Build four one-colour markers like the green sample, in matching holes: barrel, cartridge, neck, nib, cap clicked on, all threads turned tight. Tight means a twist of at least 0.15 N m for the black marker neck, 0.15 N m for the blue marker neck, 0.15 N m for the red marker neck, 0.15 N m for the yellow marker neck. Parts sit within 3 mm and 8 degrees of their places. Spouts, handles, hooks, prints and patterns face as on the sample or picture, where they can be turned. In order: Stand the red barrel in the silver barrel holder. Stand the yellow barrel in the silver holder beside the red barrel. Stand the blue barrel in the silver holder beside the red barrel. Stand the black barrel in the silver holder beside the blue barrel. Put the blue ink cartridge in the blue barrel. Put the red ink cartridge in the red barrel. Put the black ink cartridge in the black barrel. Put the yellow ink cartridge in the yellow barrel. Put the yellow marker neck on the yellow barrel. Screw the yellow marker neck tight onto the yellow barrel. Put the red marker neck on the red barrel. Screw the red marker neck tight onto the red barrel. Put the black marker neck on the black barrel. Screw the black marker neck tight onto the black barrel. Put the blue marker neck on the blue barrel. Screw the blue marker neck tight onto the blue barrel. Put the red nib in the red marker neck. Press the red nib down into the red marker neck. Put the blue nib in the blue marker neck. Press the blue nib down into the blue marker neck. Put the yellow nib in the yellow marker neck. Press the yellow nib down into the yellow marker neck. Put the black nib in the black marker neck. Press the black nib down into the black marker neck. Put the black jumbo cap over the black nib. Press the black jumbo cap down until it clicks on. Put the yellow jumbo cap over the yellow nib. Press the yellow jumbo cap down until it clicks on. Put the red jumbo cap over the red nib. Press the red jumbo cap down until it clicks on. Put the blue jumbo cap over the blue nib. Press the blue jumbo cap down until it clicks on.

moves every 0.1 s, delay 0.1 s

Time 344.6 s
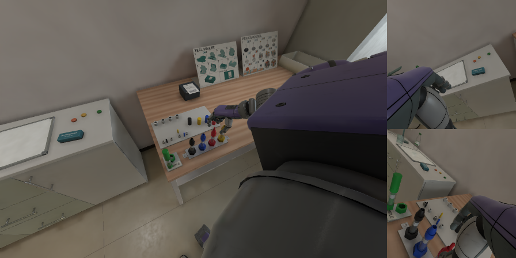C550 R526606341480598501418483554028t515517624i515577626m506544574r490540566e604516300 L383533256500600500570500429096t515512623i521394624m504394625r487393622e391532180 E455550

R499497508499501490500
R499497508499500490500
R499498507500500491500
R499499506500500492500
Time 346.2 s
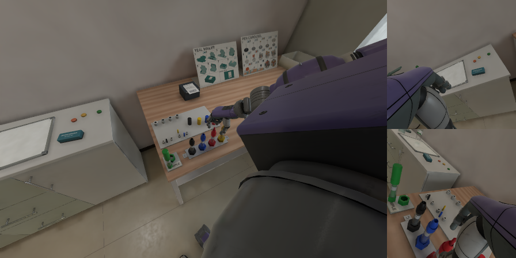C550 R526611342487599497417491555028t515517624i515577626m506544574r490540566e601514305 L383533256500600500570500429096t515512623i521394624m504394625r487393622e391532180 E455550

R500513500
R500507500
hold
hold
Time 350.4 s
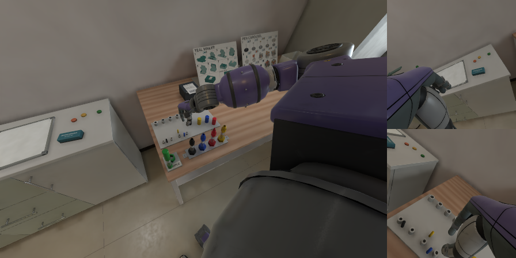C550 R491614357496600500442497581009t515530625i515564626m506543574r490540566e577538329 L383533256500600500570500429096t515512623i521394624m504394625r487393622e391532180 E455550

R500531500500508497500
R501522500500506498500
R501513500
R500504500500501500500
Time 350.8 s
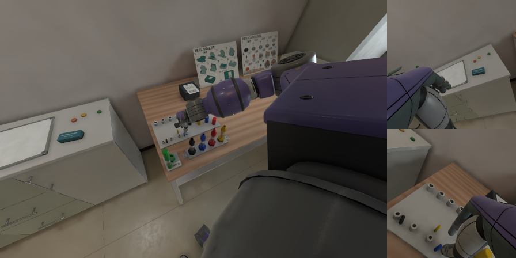C550 R489627358500600500453500588009t515529625i515564626m506543574r490540566e568544333 L383533256500600500570500429096t515512623i521394624m504394625r487393622e391532180 E455550

hold
hold
R501506500
R501513500
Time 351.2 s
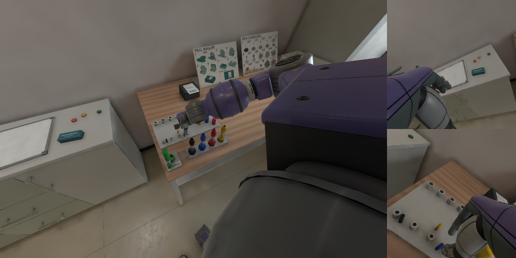C550 R489628358500600500454500589009t515529625i515564626m506543574r490540566e568545333 L383533256500600500570500429096t515512623i521394624m504394625r487393622e391532180 E455550

R500515499
R500514499
R500511500
R500508500
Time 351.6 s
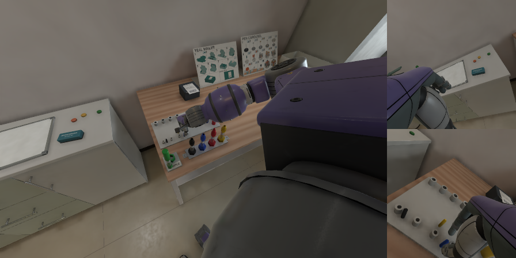C550 R489633357500600500454500589009t515529625i515564626m506543574r490540566e566547333 L383533256500600500570500429096t515512623i521394624m504394625r487393622e391532180 E455550

R500504500
hold
hold
hold
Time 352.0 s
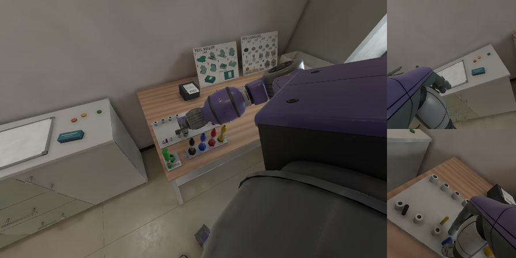C550 R489636357500600500454500589009t515529625i515564626m506543574r490540566e565548333 L383533256500600500570500429096t515512623i521394624m504394625r487393622e391532180 E455550

Rt500506500i501493500
hold
Rt500506500i501493500
Rt500506500i500493500
Rt500505500i500493500
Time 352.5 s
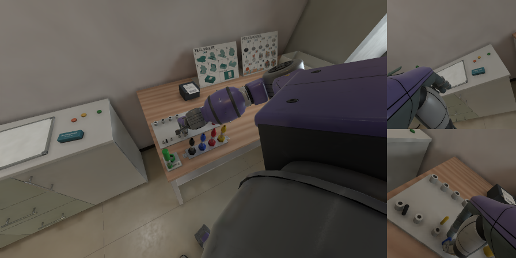C550 R489636357500600500454500589000t515535625i516557626m506543574r490540566e565548333 L383533256500600500570500429096t515512623i521394624m504394625r487393622e391532180 E455550

Rt500501499i500496499
Rt501506498i501492497m500500499r500500499
Rt502512495i502490495m500500497r500500497
Rt503518494i502490495
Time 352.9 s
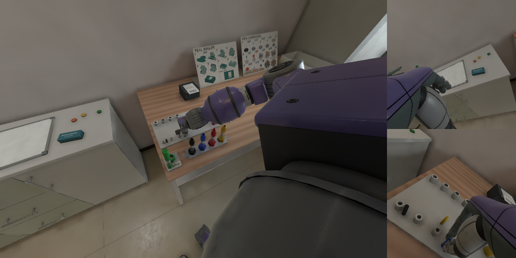C550 R489636357500600500454500589000t514534625i516552626m506543574r490540565e565548333 L383533256500600500570500429096t515512623i521394624m504394625r487393622e391532180 E455550

Rm500500497r500500497
R500496500500499500500i502486495m500500497r500500497
R500488500500497500500t502514496m500500497
R502477499501494500500i503484495m500500497r500500497
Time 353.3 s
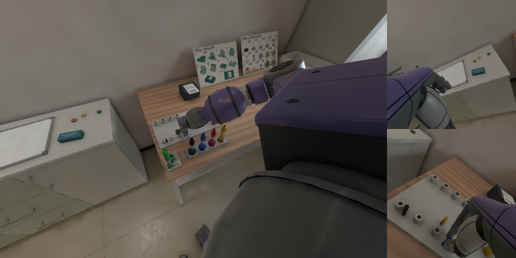C550 R489635357500600500453500588000t514538624i516555626m506543569r490540561e566548333 L383533256500600500570500429096t515512623i521394624m504394625r487393622e391532180 E455550

R506467495501491501500
R513462490501489501500t503514495m500500497r500501497
R522462484501489501500
R528466479500490501500m500500497r500501498
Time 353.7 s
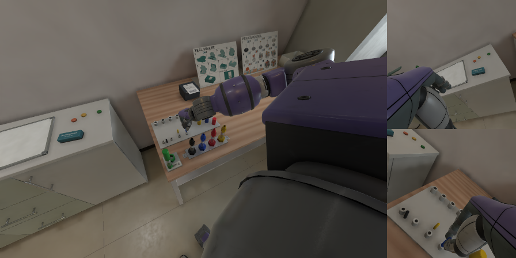C550 R493620354499600502441498581000t514538624i518554626m506543566r490541558e575541330 L383533256500600500570500429096t515512623i521394624m504394625r487393622e391532180 E455550

R531468476500489501500
R531473476501489501500
R530478477501489501500t504514495m500501499r500501499e535481465
R525487481500490501500
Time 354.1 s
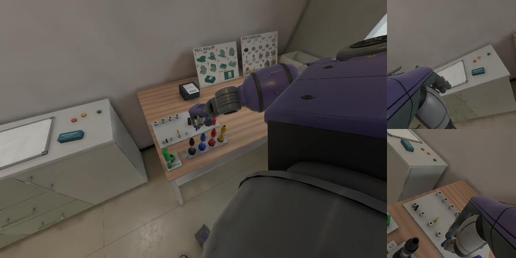C550 R507607344497600504428495570000t514538624i518554626m506543564r490541557e592530318 L383533256500600500570500429096t515512623i521394624m504394625r487393622e391532180 E455550

R516500488500493501500
R509506494500496500500
R503504498
hold
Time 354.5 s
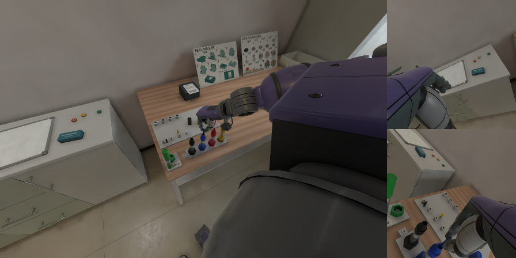C550 R513606339496600504422494563000t514538624i518554626m506544563r490542556e600526308 L383533256500600500570500429096t515512623i521394624m504394625r487393622e391532180 E455550

R500500500499500500500
Rt505514495m500501499r500501500
hold
hold
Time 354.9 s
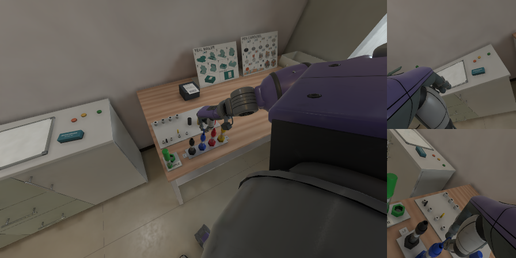C550 R513606339496600503422495563000t515537624i518554626m506545563r490543556e600526308 L383533256500600500570500429096t515512623i521394624m504394625r487393622e391532180 E455550

R500501500
R499503501501499501500
R499505501501499502500
R500505501
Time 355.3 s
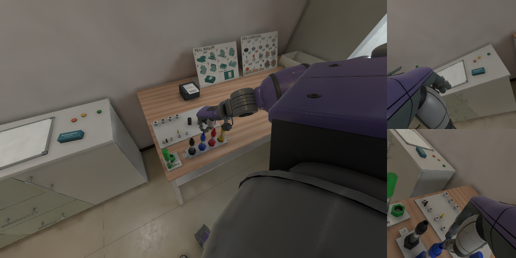C550 R513607339495600504422494562000t516537624i518554626m506545562r490543556e600526309 L383533256500600500570500429096t515512623i521394624m504394625r487393622e391532180 E455550

R500505500
R500505500
R500504500
hold
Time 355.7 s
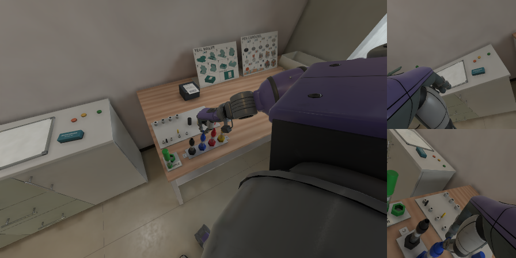C550 R513609339494600504422493562000t516538624i518554626m506545562r490543556e599527309 L383533256500600500570500429096t515512623i521394624m504394625r487393622e391532180 E455550

hold
R500500500
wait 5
Rt502507498i500492497
R501499500t500499500i500499500
Ri500501500
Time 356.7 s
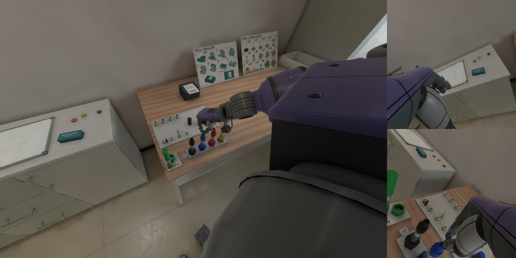C550 R513609339494600504422493562000t516537624i517554626m506545562r490543556e599527309 L383533256500600500570500429096t515512623i521394624m504394625r487393622e391532180 E455550

R500499500t500499500i500502500
R499499500499496498500t500498500i500502500
R499499501498491496500t501498500i500504500
R499499501498488496500t501493499i499514499m500499504r500499504
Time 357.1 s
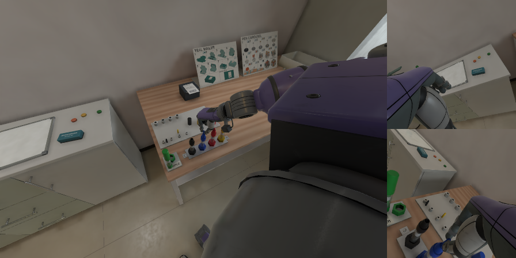C550 R513609339495600503420494560001t515534625i517554626m506545562r490543556e599526309 L383533256500600500570500429096t515512623i521394624m504394625r487393622e391532180 E455550

R499499500498488496500t500486499i498522497m500499506r500498506
R500500500499492498500t500483500i498523498r500497507
Rt499488500i498513499m500497505r500499505
Rt499496500i499504501m500500505r500499504
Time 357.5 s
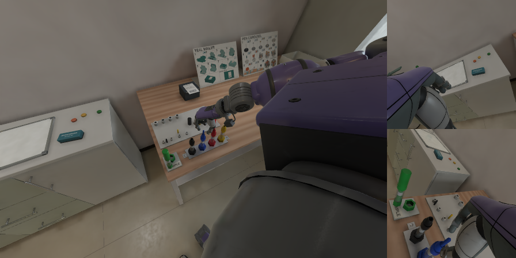C550 R513608339500600500412500548017t516525624i516569625m506544567r490541561e598525311 L383533256500600500570500429096t515512623i521394624m504394625r487393622e391532180 E455550

R500500500i500499500m500500505
hold
R500501497498500503500i500499500m500500502
R501503494497500506500
